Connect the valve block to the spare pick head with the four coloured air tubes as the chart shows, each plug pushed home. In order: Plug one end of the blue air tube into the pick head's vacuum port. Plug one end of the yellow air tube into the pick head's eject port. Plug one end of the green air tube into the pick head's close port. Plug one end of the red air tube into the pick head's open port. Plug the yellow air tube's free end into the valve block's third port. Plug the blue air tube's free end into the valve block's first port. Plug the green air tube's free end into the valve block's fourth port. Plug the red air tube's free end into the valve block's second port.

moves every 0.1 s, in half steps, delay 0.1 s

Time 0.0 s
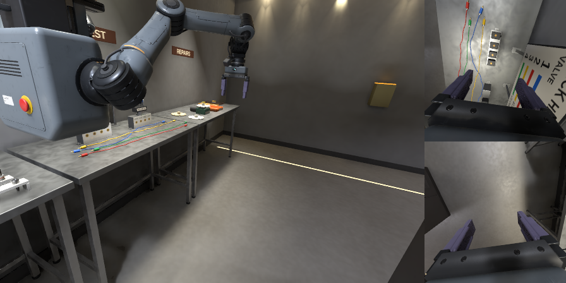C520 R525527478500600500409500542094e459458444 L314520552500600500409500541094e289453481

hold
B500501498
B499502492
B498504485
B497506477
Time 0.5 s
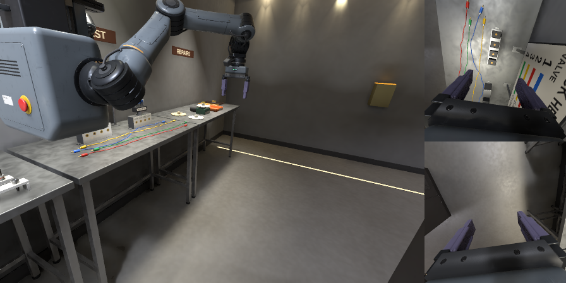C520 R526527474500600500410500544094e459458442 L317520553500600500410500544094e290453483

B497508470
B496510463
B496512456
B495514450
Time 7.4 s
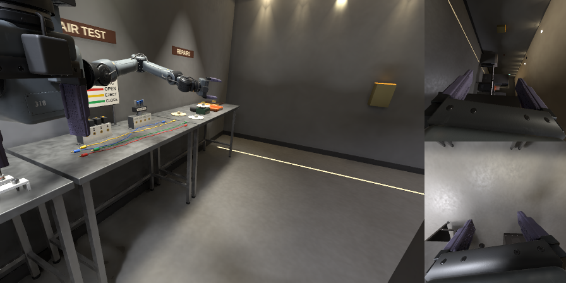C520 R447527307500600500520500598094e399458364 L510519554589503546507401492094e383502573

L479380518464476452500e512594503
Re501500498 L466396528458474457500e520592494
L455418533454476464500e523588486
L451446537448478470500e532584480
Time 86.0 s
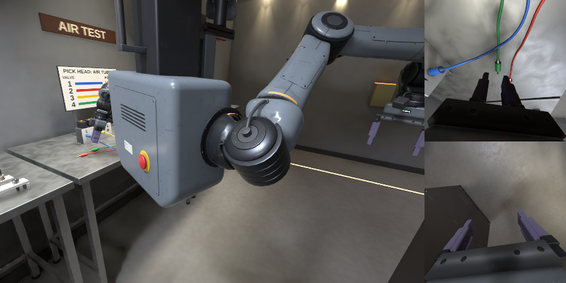C520 R639547385500600500432500573094e564478379 L339605499472593477564500423030e426504500

L501514498500476500500
L502508501500486500500
hold
L500500500
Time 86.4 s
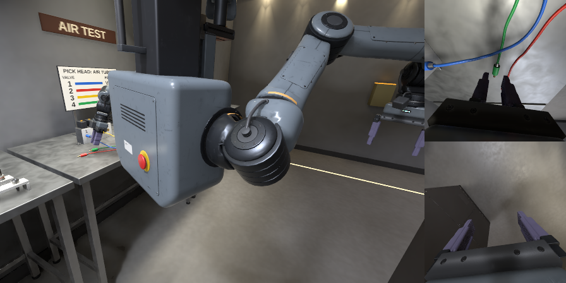C520 R639547385500600500432500573094e564478379 L340608499476593473576500435030e422504500

L498500499500500500500
hold
L500506500
L500518500
L498528499
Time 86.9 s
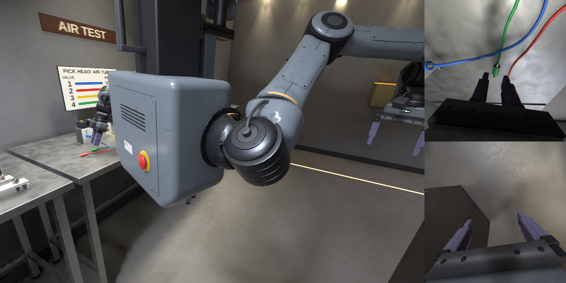C520 R639547385500600500432500573094e564478379 L340608499476593473576500435030e422505500

L498534499
L500530500
L500522500
L500512500
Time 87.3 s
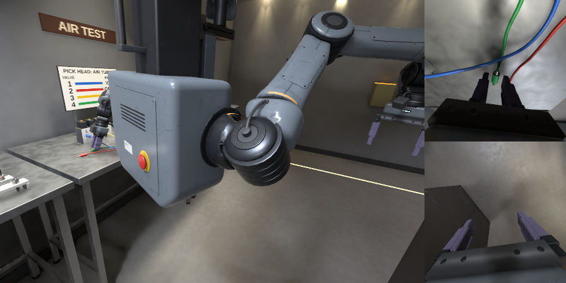C520 R639547385500600500432500573094e564478379 L340615499476593473576500435030e419509501

hold
hold
L500498500500500500470
hold
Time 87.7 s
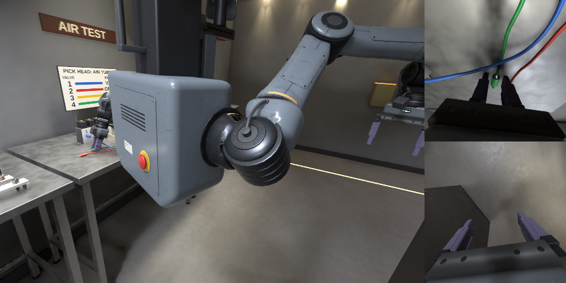C520 R639547385500600500432500573094e564478379 L340616499476593473576500435030e419509501

hold
hold
hold
hold
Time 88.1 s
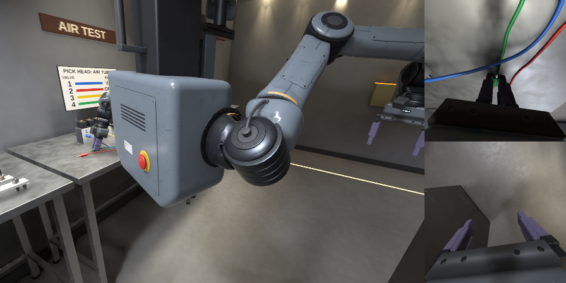C520 R639547385500600500432500573094e564478379 L340616499476593473576500435014e419509501

hold
hold
L499492502
L498482503500502500500
L496466507500512500500
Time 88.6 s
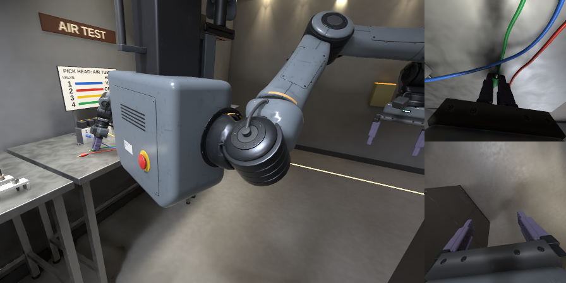C520 R639547385500600500432500573094e564478379 L340615499476593473576500435014e420509501

L494450510500522500500e522474495
L494440517500530500500e527474495
L496434526498534499500
L499436535498534499500
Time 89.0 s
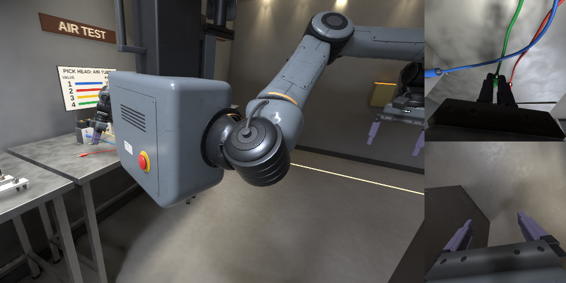C520 R639547385500600500432500573094e564478379 L338605501472593477565501424014e424504500

L503444544500534500500
L506454554500534500500
L508464562500534500500
L510474567500534500500
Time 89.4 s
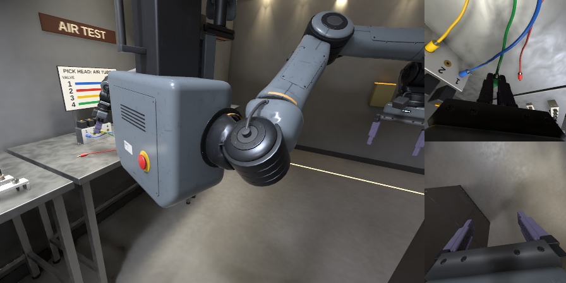C520 R639547385500600500432500573094e564478379 L339592513467593486539500408014e432501499

L512486571500534500500
L512500571500534500500
L512510571501534498500
L510520570503534499500
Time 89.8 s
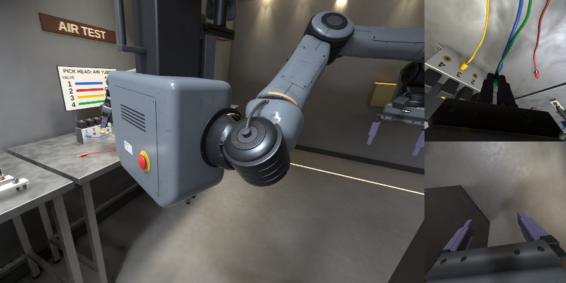C520 R639547385500600500432500573094e564478379 L342589527464593493517499401014e433502500

L508528566502534501500e491520506
L506536563500534500500
L501542559500534500500
L494542551502534501500
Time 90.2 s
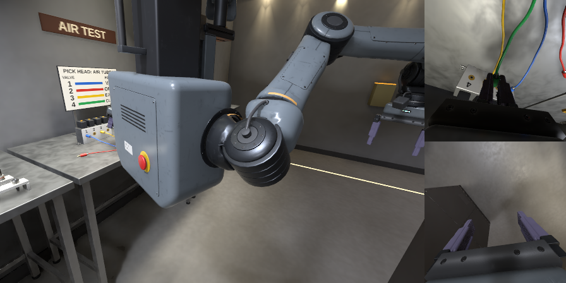C520 R639547385500600500432500573094e564478379 L344595542464593503490500400014e431507502

L490540543503534499500
L483532532500530500500
L479522522500526500500
L484512514500516500500
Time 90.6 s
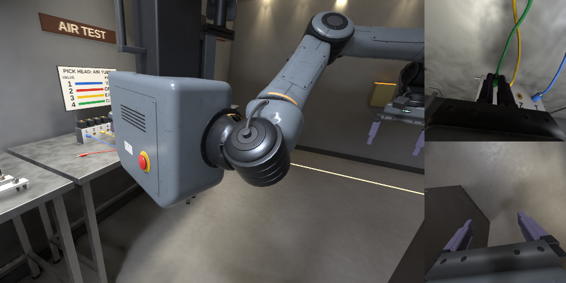C520 R639547385500600500432500573094e564478379 L341605552466593513463499407014e423516503

L489504507
hold
hold
hold
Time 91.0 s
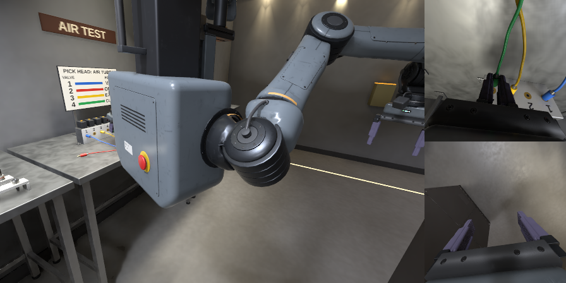C520 R639547385500600500432500573094e564478379 L339606553467593514459500409014e421517503

L493500503
L487500506
L487500506
L490498505
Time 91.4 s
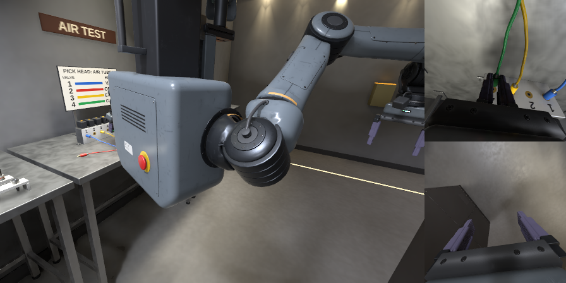C520 R639547385500600500432500573094e564478379 L337606554467593514459499409014e419518503

L491500504
L491500504
L491500504502500501500
L492498502
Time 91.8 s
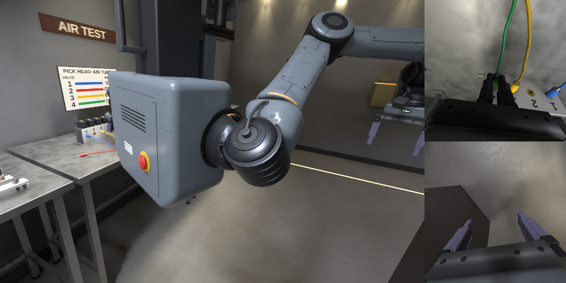C520 R639547385500600500432500573094e564478379 L335606555467593514459500409014e417518502

L493498500
hold
hold
L486498503
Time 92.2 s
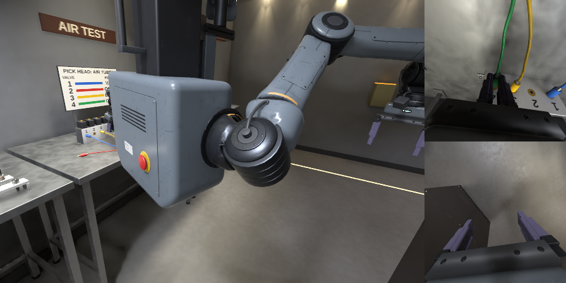C520 R639547385500600500432500573094e564478379 L335606555467593515459500409014e416519502

L479496503501498503500
L476496504501498506500
L473494505
L475494503
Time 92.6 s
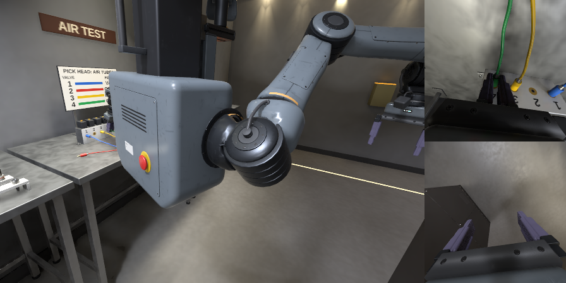C520 R639546385500600500432500573094e564478379 L333606556466593515459500409014e413520501

L477494502
hold
hold
L488496500501498503500
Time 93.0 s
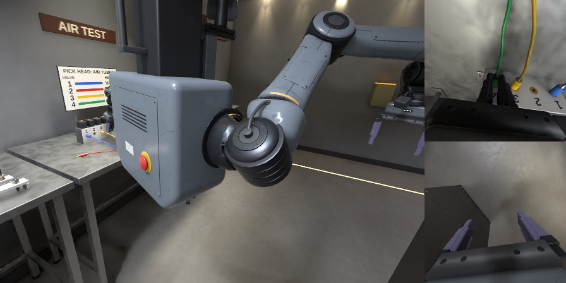C520 R639546385500600500432500573094e564478379 L332606556467593515459500409014e412520501

L497498501501500503500
L503500499499500502500
L503500499500500500500
L504500498
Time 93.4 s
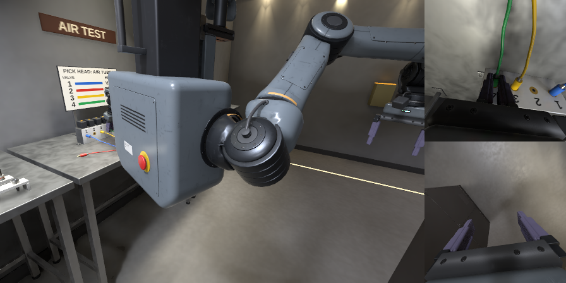C520 R638547385500600500432500573094e564478379 L332606556467593515459500409014e413520502

hold
L504500498498500499500
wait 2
L506500499500500500516
hold
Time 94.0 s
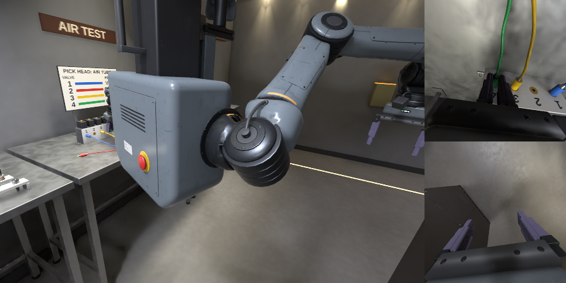C520 R638547385500600500432500573094e564478379 L332606556467593515459500409014e414520502

hold
L506500499
hold
hold
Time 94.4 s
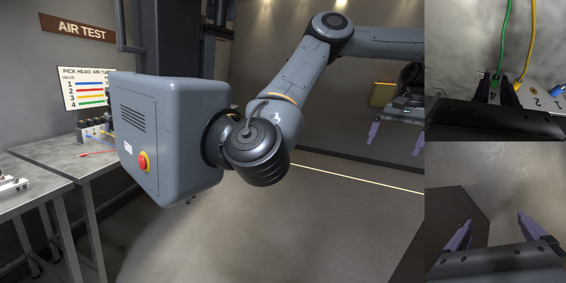C520 R639547385500600500432500573094e564478379 L333606556467593515459500409030e414519502

hold
L502492497
L507480493
L511466479500492500500e523468500
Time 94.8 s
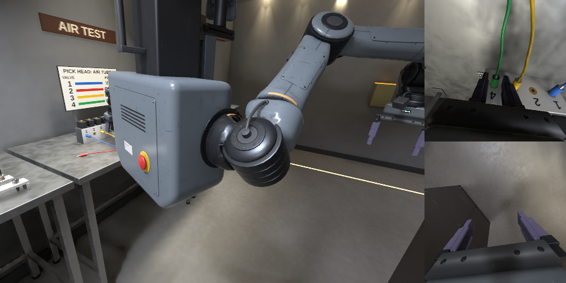C520 R639547385500600500432500573094e564478379 L333604555467593515459500409030e416518502

L513458461500482500500
L513460442498474499500
L512466425498468499500
L508474415500464500500
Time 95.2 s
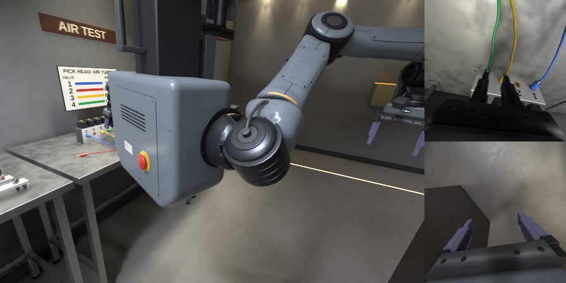C520 R639547385500600500432500573094e564478379 L336596545465593510473500404030e425509502

L505482413500464500500
L502490409498464499500
L502496409498462499500e518480495
L501500411498462499500e510482495
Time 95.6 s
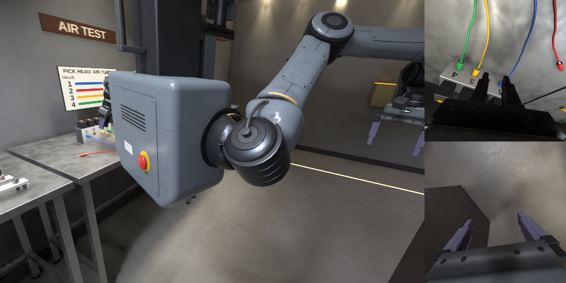C520 R639547385500600500432500573094e564478379 L337592525464593500501500400030e431505501

L499504412499464502500e507490497
L500508410499464502500
L500514413498464499500
L498518414498464499500
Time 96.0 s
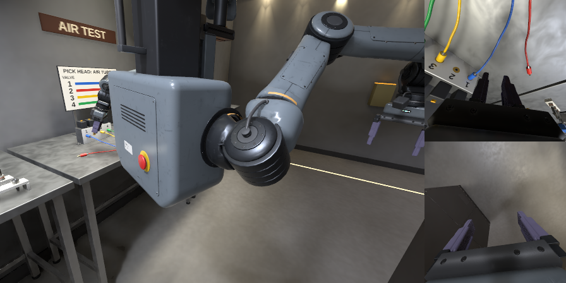C520 R639547385500600500432500573094e564478379 L337593506465593490529500404030e431503500

L495522414500464500500
L497530418500464500500
L499536426500464500500
L499540445500464500500
